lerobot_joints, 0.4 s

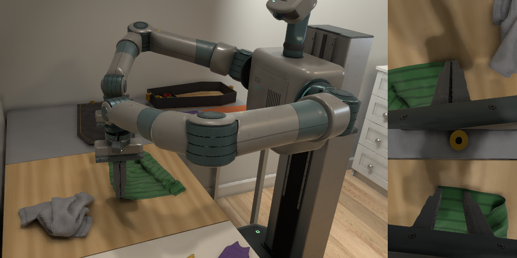R joints 104 44 -115 111 -86 72 -18, 566 -242 773, 0 0 -100, -99 13 0, 41. L joints 95 17 -100 92 -86 81 -23, 613 17 789, 1 0 -100, 99 -13 1, 2. Torso joints 557. Base. Camera 804 915 1423, -38 -82 -42, -92 40 6
{"right_j1.pos": 103.7, "right_j2.pos": 43.9, "right_j3.pos": -115.2, "right_j4.pos": 110.8, "right_j5.pos": -86.3, "right_j6.pos": 71.9, "right_j7.pos": -18.3, "right_grip.pos": 32, "left_j1.pos": 94.5, "left_j2.pos": 16.5, "left_j3.pos": -99.9, "left_j4.pos": 91.9, "left_j5.pos": -86.5, "left_j6.pos": 81.0, "left_j7.pos": -22.7, "left_grip.pos": 2, "t1.pos": 556.5, "forward.pos": 0.0, "left.pos": 0.0, "turn_left.pos": 0.0}

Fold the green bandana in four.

{"right_j1.pos": 103.4, "right_j2.pos": 43.9, "right_j3.pos": -115.3, "right_j4.pos": 110.7, "right_j5.pos": -86.5, "right_j6.pos": 71.7, "right_j7.pos": -18.4, "right_grip.pos": 27, "left_j1.pos": 94.5, "left_j2.pos": 16.5, "left_j3.pos": -99.9, "left_j4.pos": 91.8, "left_j5.pos": -86.4, "left_j6.pos": 81.1, "left_j7.pos": -22.8, "left_grip.pos": 0, "t1.pos": 556.0, "forward.pos": 0.0, "left.pos": 0.0, "turn_left.pos": 0.0}
